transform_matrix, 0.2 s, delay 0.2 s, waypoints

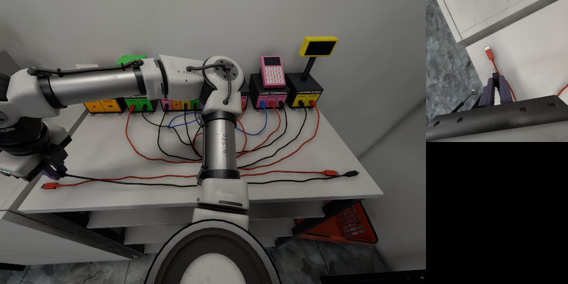R 456 384 82, 4 29 -96, 99 -16 0, 11. Base. Head 0 49. Camera 248 0 429, 66 0 -75, 0 -100 0
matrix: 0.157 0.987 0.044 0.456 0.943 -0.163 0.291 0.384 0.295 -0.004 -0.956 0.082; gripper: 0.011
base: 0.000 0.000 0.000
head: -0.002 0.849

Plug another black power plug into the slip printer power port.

matrix: 0.445 0.885 0.138 0.505 0.845 -0.466 0.262 0.405 0.296 0.000 -0.955 0.096; gripper: 0.000
head: -0.002 0.846
